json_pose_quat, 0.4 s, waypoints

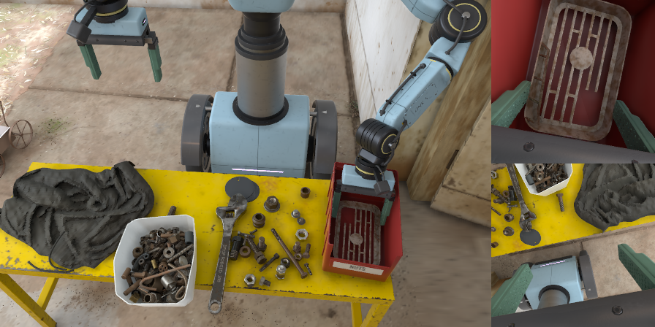R 470 -229 403, 0 0 -100, 0 -100 0, 110. L 510 271 43, 33 -4 -94, -11 -99 0, 103. Camera 1082 63 853, -66 -7 -75, -9 100 -2
{"right": {"position": [0.470, -0.229, 0.403], "rotation": [0.000, 1.000, 0.000, 0.000], "gripper": 0.110}, "left": {"position": [0.510, 0.271, 0.043], "rotation": [0.012, 0.984, -0.055, 0.171], "gripper": 0.103}}

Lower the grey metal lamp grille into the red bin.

{"right": {"position": [0.470, -0.230, 0.403]}, "left": {"position": [0.509, 0.271, 0.019], "rotation": [0.012, 0.983, -0.054, 0.172], "gripper": 0.094}}
